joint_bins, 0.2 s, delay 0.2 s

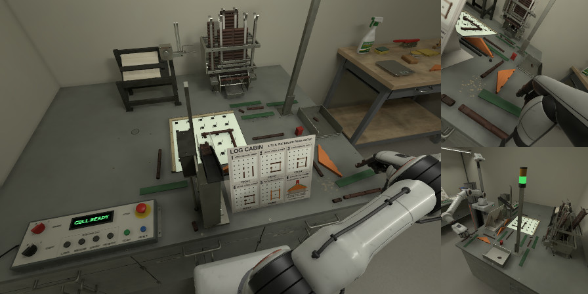R joints 73 64 54 22 76 -117, 399 -635 864, 0 9 -100, 100 7 1, 96, tips 21 -14 176, 22 145 177, 9 62 105, -14 57 94, -30 56 85. Torso joints 575. Base. Head -12 47. Camera 19 136 1642, 67 -14 -73, -21 -98 0

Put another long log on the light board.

128 128 128 128 128 128 123 128 136 128 128 123 128 128 128 128 128 128 128 128 128 128 128 128 128 128 128 128
